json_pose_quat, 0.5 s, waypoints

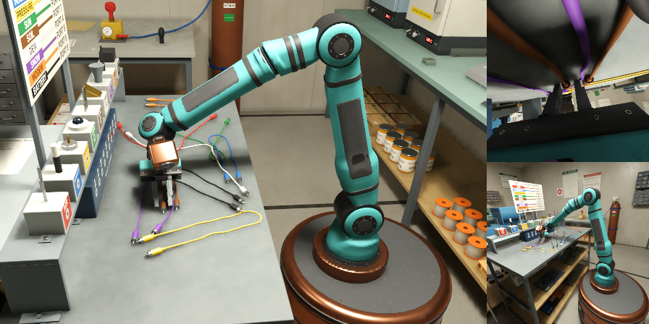R 685 167 815, -9 80 -59, -99 -11 0, 25. Base. Camera 594 1147 1521, -10 -86 -51, -99 10 4
{"arm": {"position": [0.685, 0.167, 0.815], "rotation": [0.302, -0.665, 0.594, 0.338], "gripper": 0.025}, "base": [0.000, 0.000, 0.000]}

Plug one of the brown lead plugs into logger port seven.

{"arm": {"position": [0.687, 0.165, 0.824], "rotation": [0.304, -0.662, 0.596, 0.338], "gripper": 0.000}}
